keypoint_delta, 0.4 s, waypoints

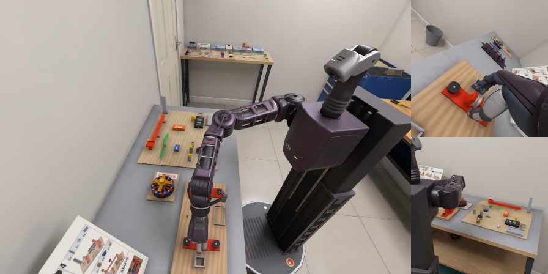R 18 701 253, 0 100 1, -5 1 -100, 39, tips 13 14 104, 20 65 106, 5 65 106, -8 34 52, -18 33 47. Base. Camera 1614, 3 66 75, 100 -4 0

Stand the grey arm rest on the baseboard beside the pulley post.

R500494501500501502500499494t500500500i500500500m500499500r500499504l501499502 B500499500
